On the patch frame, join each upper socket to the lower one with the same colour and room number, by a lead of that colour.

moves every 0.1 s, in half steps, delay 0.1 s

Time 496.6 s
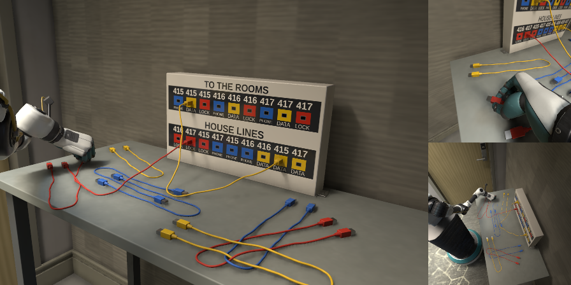C515 R398586521492581558599500513002t515533624i516558625m506544572r491540563l479539557e393540412

R550422480495506503500m500500497
R577426465495510503500m500500497r499500497l500500498
R588432453494510501500t501509497i501491497m500500497r499500497l500500498
R592434447494510501500t501511496i502489496m500500497l500500498
R590438443494510501500t501513496i502487495m500500497r500501498l500501498
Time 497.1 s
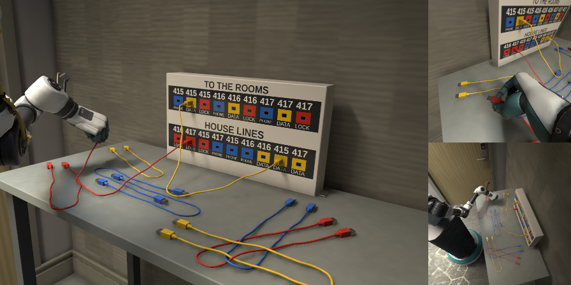C515 R414568514494583555600503506003t515533624i516559626m506544567r490540559l479540553e399544408

R591438441494512501500t502515495i503485494m500500497
R590440439494510501500t502517494i503484493l500501499
R590440439493508499500t502519493i503482493m500501498r500501499l500501499
R590440439492508497500
R583442442494508496500r500501499
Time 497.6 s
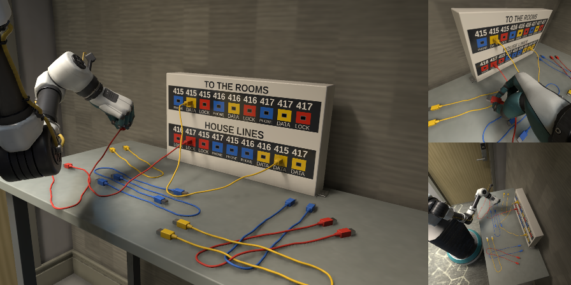C515 R438554499498586551600504498002t516534624i516558625m506544563r490541557l478541551e417547403

R572448447494506496500r500502499
R557456457494506496500t502515495i503484494
R541466469496504495500t501513496i502486495
R523478482t501507498i501492497m500500499
R507490492499502498500
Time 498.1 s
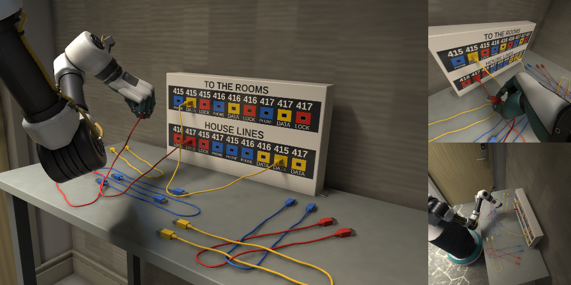C515 R454543488502588547600501494003t516534624i516558625m506545563r490543556l478541551e438545401

Rt501508498
R497498499
hold
hold
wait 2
R497498499
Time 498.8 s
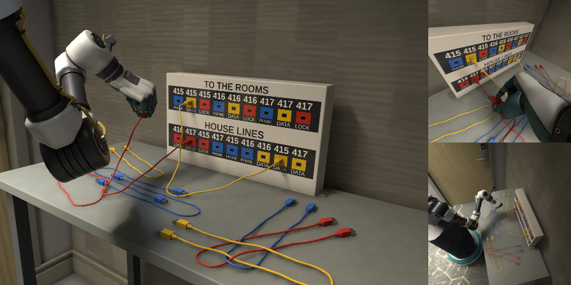C515 R455543487503588547600500493004t516533624i516558625m506545562r490543556l478541551e440544400

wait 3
B499499495
B495496482
B490492463
B485489448
R505496493 B482488440
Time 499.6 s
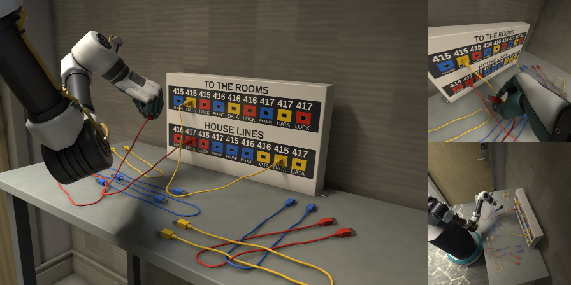C515 R462543482506589546599500488004t516533624i516558625m506545562r490543556l478541551e444544395

B482488440
B485490450
B490493465
B496497484
hold
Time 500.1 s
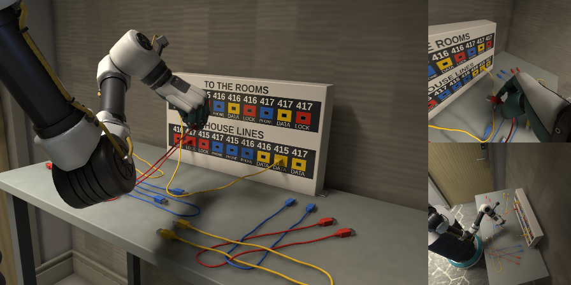C515 R493543454514588545595501469004t516533624i516558625m506545562r490543556l478541551e457544374

hold
hold
hold
hold
hold
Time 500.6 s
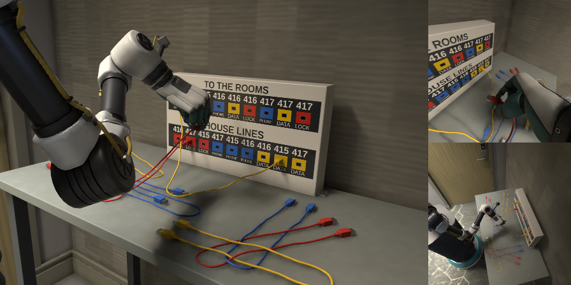C515 R492543455514588544595500469004t516533624i516558625m506545562r490543556l478541551e457544374

hold
hold
hold
hold
R523486496502504499500
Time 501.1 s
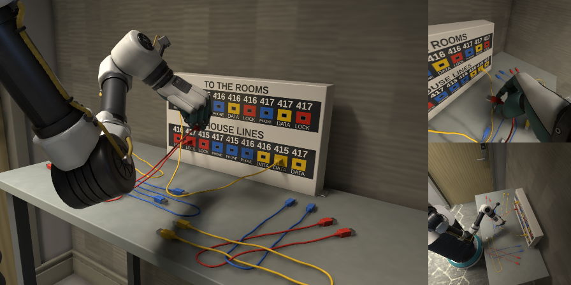C515 R493543455514588544595500469004t516533624i516558625m506545562r490543556l478541551e457544374

R547476494503508497500
R572466492503512495500
R582462492503514495500
R590456493505516493500
R593452490505516493500
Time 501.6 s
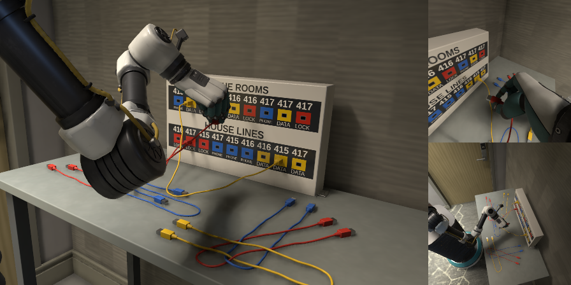C515 R506538454520587545592498462004t516533624i516558625m506545562r490543556l478541551e471537372

R596452490506516495500t501509497i501493498
R596454490506516495500
R599458491506518498500
R598468496506516498500t500510497i501490497m500500501r499500500
R594492507509512498500t500509498i501491497
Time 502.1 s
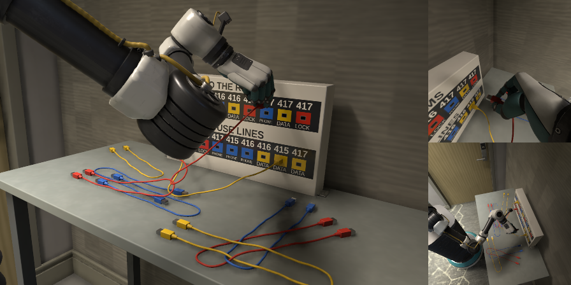C515 R532528452530584545586497449003t517533624i516559625m506545562r490543556l478541551e491519368

R585522521510508500500t500511497i502489496
R563542529506506501500t500513496i502487495
R538550531503502500500t501515495i503485495
R516542526t501517494i503484494
R504528517t501519493i503482493
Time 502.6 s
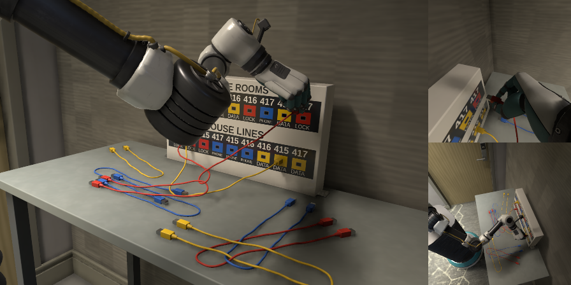C515 R552533456533582548582501442003t517534624i516558625m506545563r490543556l478541551e490518374

R498514510t501516495i502484494
R497506505t500509497i501490497m500500499
Rt500507498i501492498
R497498500
hold
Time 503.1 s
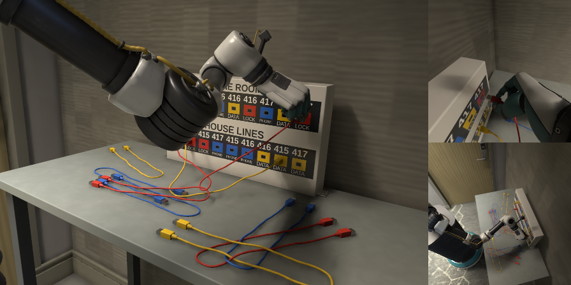C515 R552538459533581548582500443003t517534624i516559626m506545562r490543556l478541551e487521378

Rm500500501
hold
hold
hold
R497494497
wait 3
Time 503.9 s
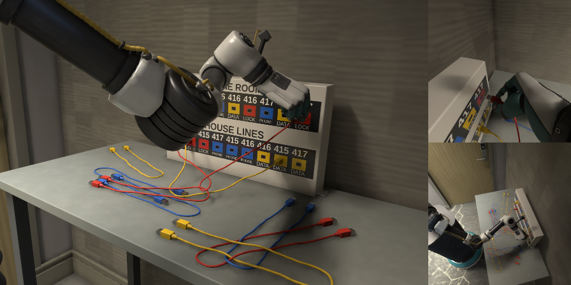C515 R552538459533581548582500443003t517533624i516559626m507545563r490543556l478541551e487520378

hold
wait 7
R501498504496500498500
R502500512495500497500
R502502514495500497500
R502500514495500497500
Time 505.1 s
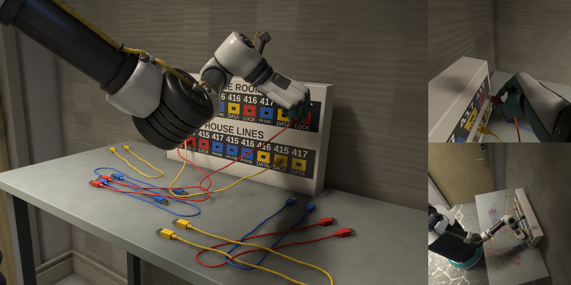C515 R553538461534582546582498443003t517533624i516559626m507545563r490543556l478541551e485521380

R502498509
R501496504
R503496503
R503496503t499508498i502491497
R501494504496502501500
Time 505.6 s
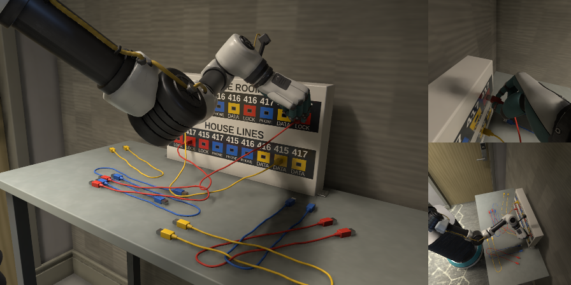C515 R554539463535583544582496443003t517533624i516559626m507545563r490543556l478541551e483521385

R499492506493502501500
R498494504496500501500
Rt500509497i501490496
Rt501511497i502488496
Rt501513496i502486495
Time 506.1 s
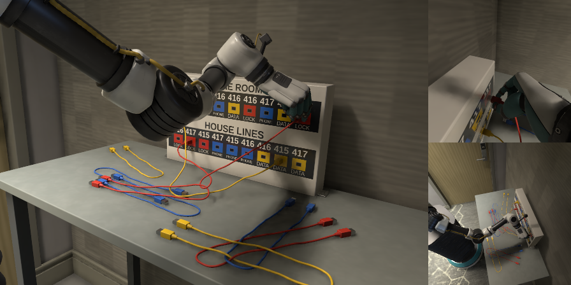C515 R555538464535584541582495442003t515533624i516559625m507545563r490543556l478541551e481520389

Rt501515495i502484494
R500494503497500500500t502517494i503481492
R502492509490500500500t502518493
R503492513488500502500
R503494516
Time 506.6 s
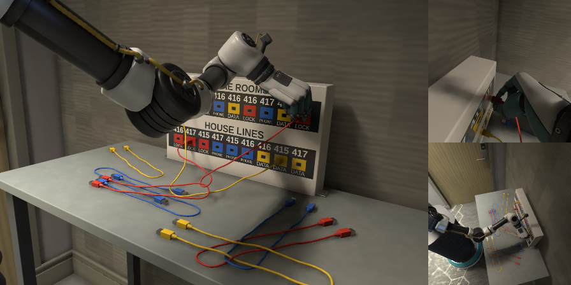C515 R555538464534586538582493443002t515534624i516558625m507545563r490543556l478541551e480520391

R503498513498500501500t503517494
hold
hold
hold
hold
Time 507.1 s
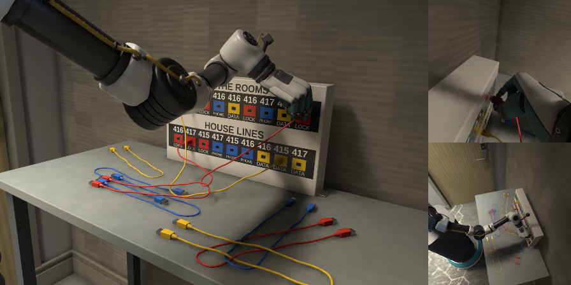C515 R555538465533587536581493442002t515535623i516559625m507545563r490543556l478541551e478518395

R499498506t502508498i502490497
R497498503504500499500t500499500i500499500
R495500494509502498500t500498500i500502500
R489500483514504498500t500496500i500503500
R484500474517504499500
R481498471517504499500
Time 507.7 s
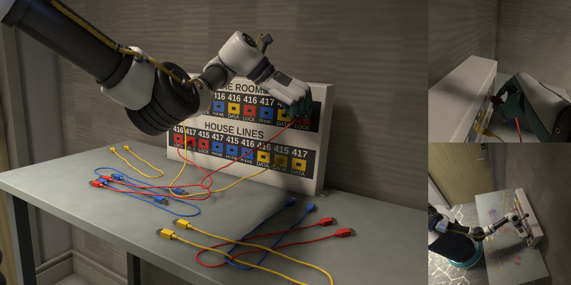C515 R555538464535585540580495441006t515532624i516562626m507545563r490543556l478541551e480520391

R486496477513502500500i499502500m500499503r500499502l500499501
R493496488506502501500m500498504r500499504l500499503
Rt500499501m500499507r501497505l501497504
Rm500500505r500499506l501499506
Rm500500503l500500504
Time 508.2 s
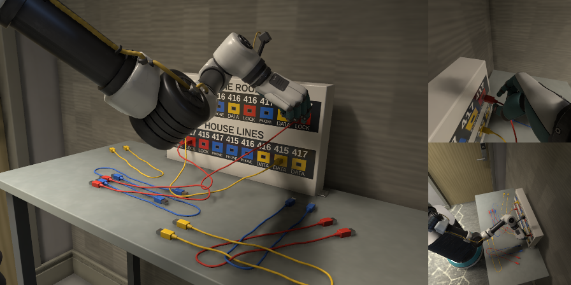C515 R553538460536581547579500439008t514530624i515565626m507543567r490541559l478540554e484522382

Rm500500502r500500504l500500503
Rm500500502l500500502
Rt501506500i501494500m499500504r500500502l501500502
hold
Ri501494500r500500501
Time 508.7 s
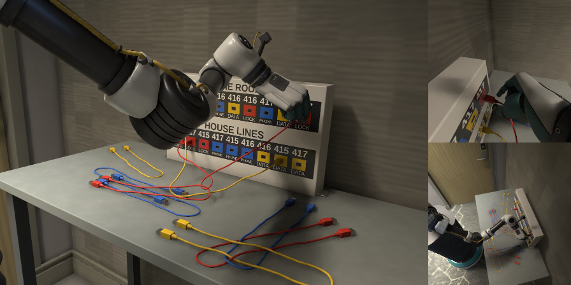C515 R553539460536581546579500439005t515532625i515562626m506543573r490540565l479539559e484522382

Rt500505500i501494500
Rt500505500i501494500
Rt500505500i501494500
Rt500503499i500496499
Rt501510496i501490495m501500498r500500498l500500499
